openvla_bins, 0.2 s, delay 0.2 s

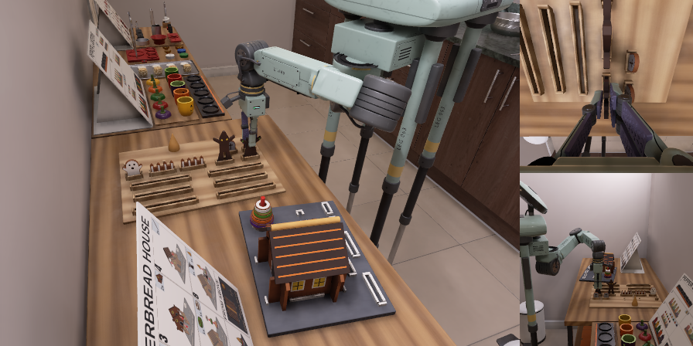R -26 -99 1057, -3 81 59, -33 -56 76, 11. Base. Camera 618, 3 -81 -59

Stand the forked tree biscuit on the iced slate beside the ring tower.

128 128 128 128 128 128 18 128 128 128
